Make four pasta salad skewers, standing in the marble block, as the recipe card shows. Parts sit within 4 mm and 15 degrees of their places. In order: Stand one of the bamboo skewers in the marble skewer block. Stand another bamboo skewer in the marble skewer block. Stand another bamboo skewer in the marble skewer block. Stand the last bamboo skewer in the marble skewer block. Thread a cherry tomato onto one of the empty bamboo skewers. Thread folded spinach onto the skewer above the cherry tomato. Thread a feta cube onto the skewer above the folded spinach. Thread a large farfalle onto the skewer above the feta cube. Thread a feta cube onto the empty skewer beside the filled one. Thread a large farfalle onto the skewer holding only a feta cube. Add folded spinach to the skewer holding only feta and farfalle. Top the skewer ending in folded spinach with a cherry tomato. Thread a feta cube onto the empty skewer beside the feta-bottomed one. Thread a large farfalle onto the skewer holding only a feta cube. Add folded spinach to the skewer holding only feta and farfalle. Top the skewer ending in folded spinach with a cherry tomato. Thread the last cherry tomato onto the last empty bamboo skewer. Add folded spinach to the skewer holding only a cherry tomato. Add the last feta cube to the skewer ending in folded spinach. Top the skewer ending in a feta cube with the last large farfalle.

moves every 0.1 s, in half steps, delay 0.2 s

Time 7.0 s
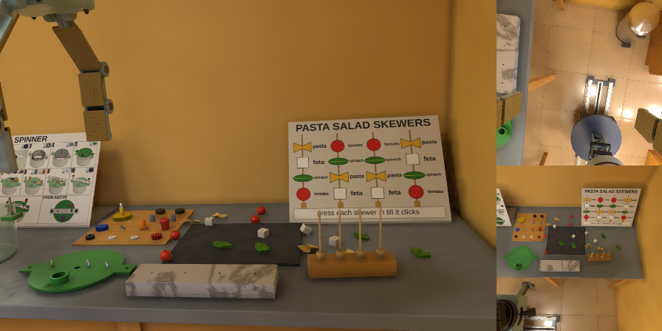C512 R446520368500600500483500401176e348374344

hold
B503500504
B511500514
B523500528
B536500542
B547499554
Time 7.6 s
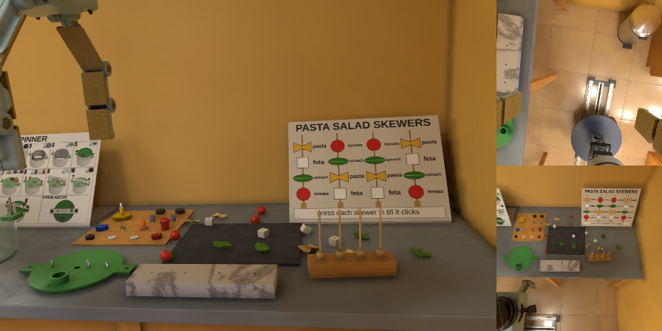C512 R448520373500600500487500401176e351374345

B555496564
B561493571
B565490576
B566486579
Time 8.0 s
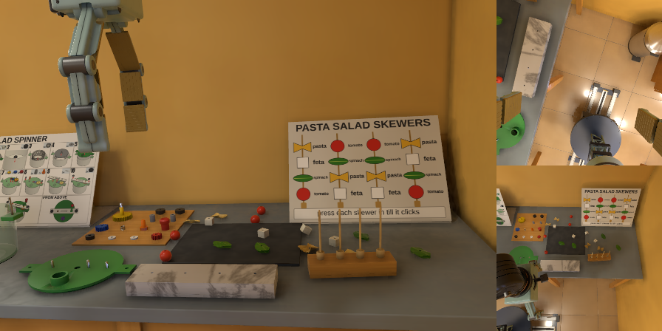C512 R459520393500600499502499400176e364374351

B564483578
B560481574
B554479567
B545479558
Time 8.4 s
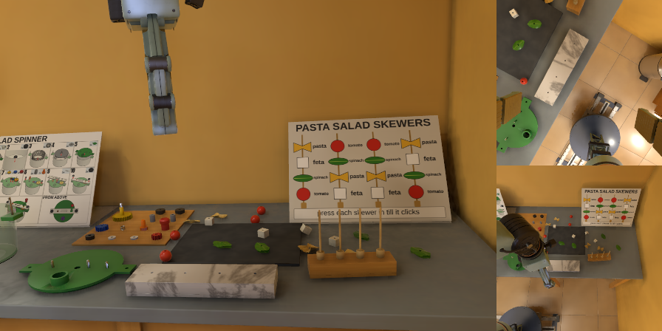C512 R469520424500600499526499404176e390374361

B535482547
B524486535
B514491521
hold
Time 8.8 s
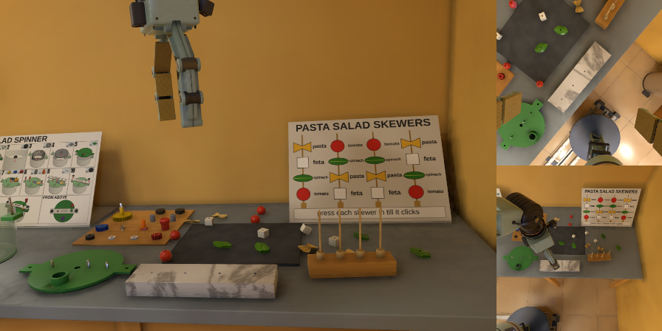C512 R470521438500600499540499408176e401375365

hold
hold
hold
hold
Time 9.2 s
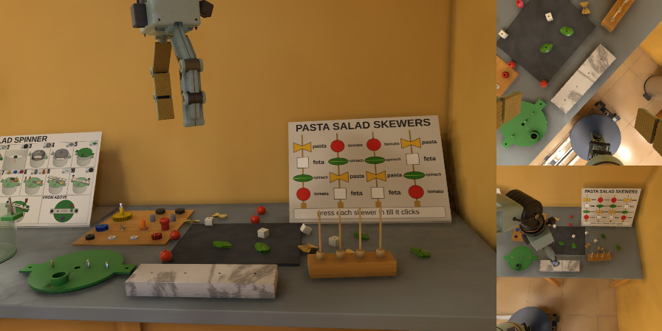C512 R470520439500600500541500409176e402374365

hold
R520512501500504500460
R543524502500508500460
R570542506500512500460
R586552506500518500460
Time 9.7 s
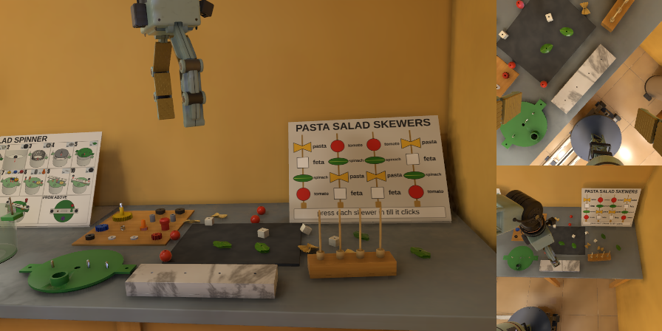C512 R472522439500600500539500408174e405376366

R598558508500522498460
R604560505500524498460
R602560508502524498460
R604562507501524496460
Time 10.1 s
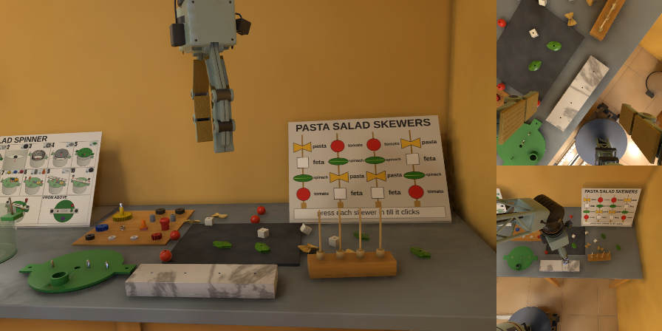C512 R490532441499600499527500404132e422384375

R604562507501524494460
R604560507501524494460
R602558506501522496460
R594554507501520496461
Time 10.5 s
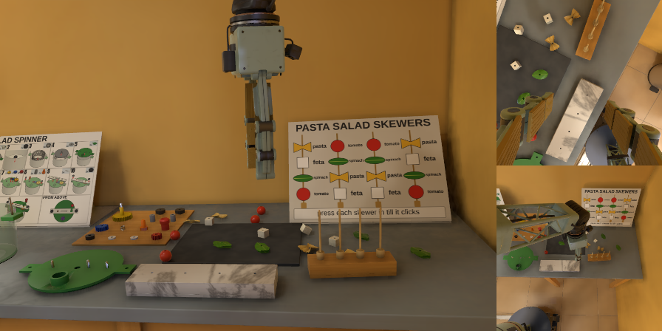C512 R512545442498600499510499400076e439395382

R579546505501518494500
R563536503501514494500
R543524502501508494500
R529516502501504494500
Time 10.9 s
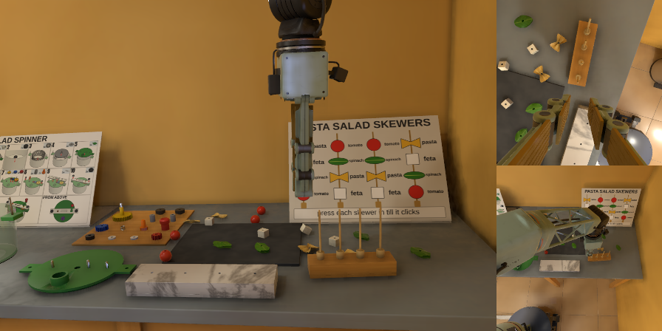C512 R530555443498600499496499400030e453406387

R512508500
hold
R500500500
hold
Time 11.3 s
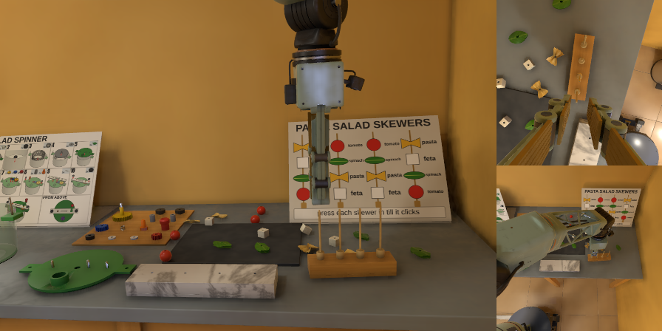C512 R535558443499600500493499400030e455408387

hold
hold
R498520502
R499546504
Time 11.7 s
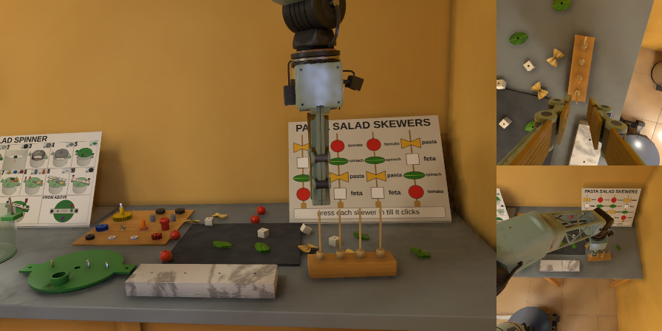C512 R535558444500600500493500400030e455408387

R499578506
R501592506
R498592502
R500582500
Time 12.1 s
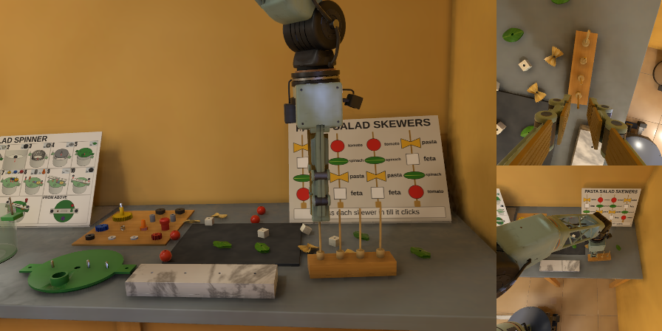C512 R535572445500600499493499400030e459414391

R500562500
R500546500
R500528500
R500514500
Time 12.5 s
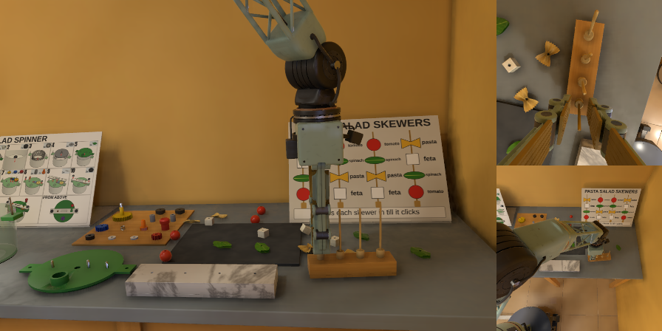C512 R534586445500600499493499400030e465421395

R500506500
hold
hold
R500500500500500500470
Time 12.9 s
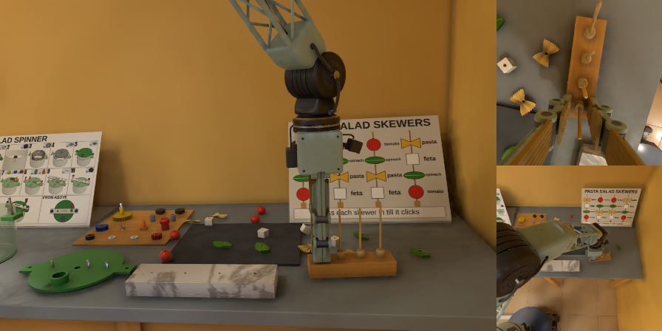C512 R535588445500600500493500400030e465422395

hold
hold
hold
hold
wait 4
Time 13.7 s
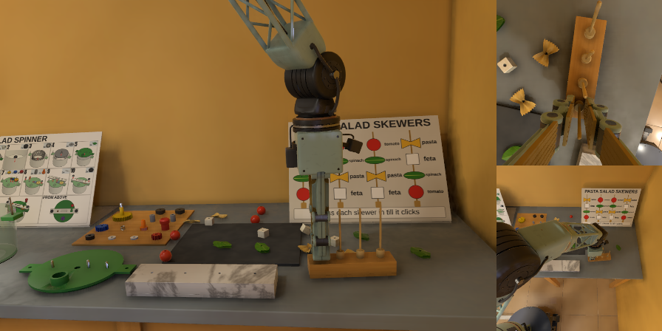C512 R535588445500600500493500400015e465422395

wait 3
R500480500
R500456500
R498424498
R492410499500502502500
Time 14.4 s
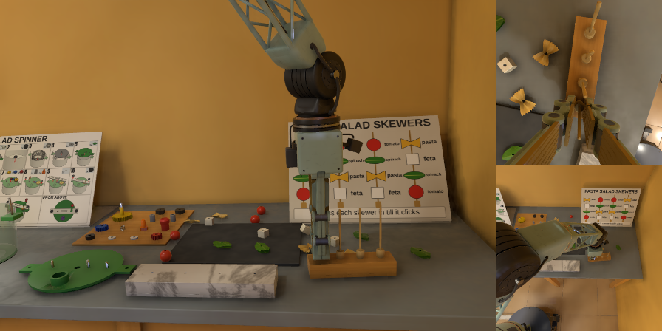C512 R535586445500600500493500400014e464419394

R467414499
R439432499498504502500
R411466499
R395494499498502502500
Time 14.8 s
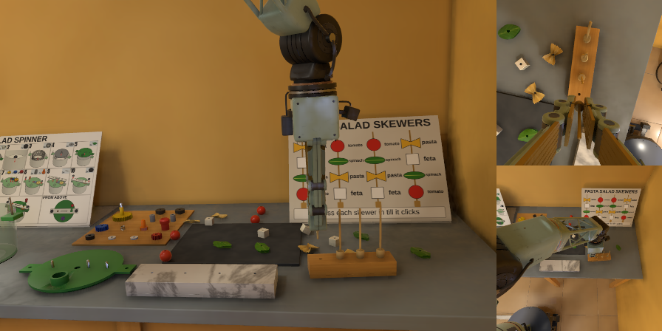C512 R530569444501600501492501400014e454408389

R391514497498502502500
R388518496499504504500
R390518496
R391522497501502504500
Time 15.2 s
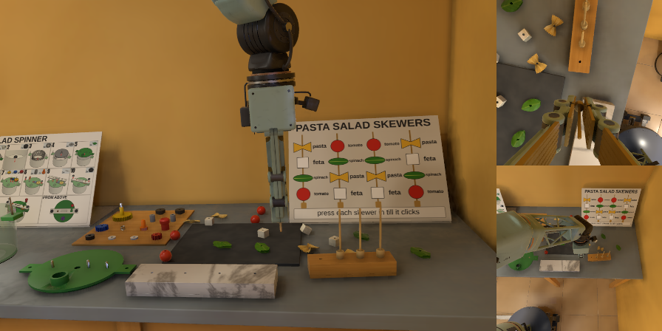C512 R509568444502600500490500401014e441400389

R391520497501502504500
R388520496499504504500
R391520497499504504500
R390520496
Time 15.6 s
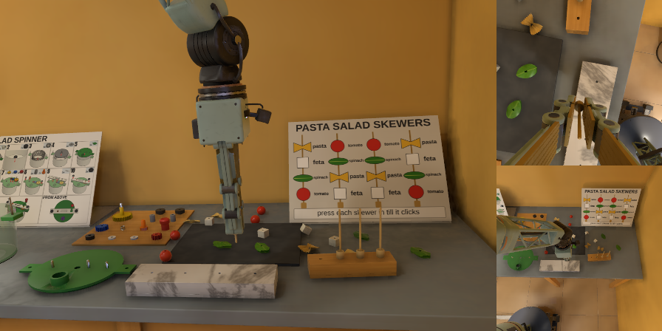C512 R486572443502600500488501401014e431395391

R394520497501502504500
R398518496501502504500
R413516498501502504500
R431514500
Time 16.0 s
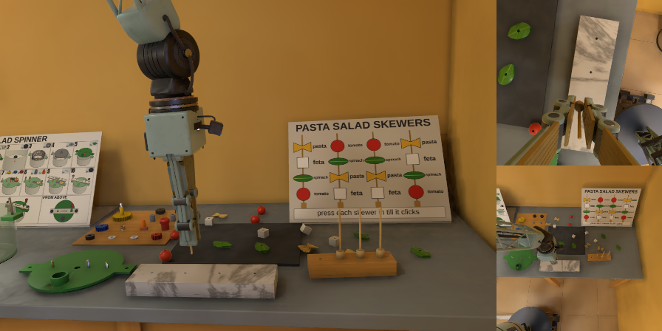C512 R464576442502600500486501401014e421392393

R451510499
R467506499501502504500
R482502499501502504500
R490502499
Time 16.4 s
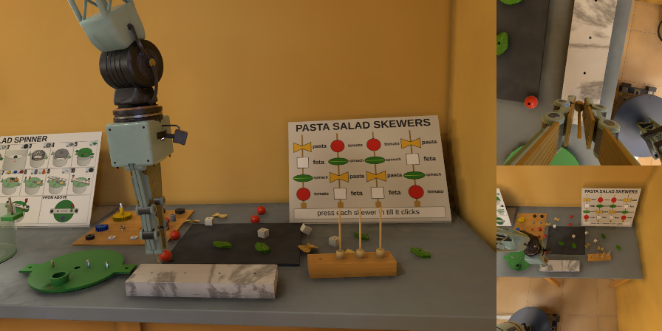C512 R451578442501600500485500401014e416391395

R496502501
hold
hold
hold
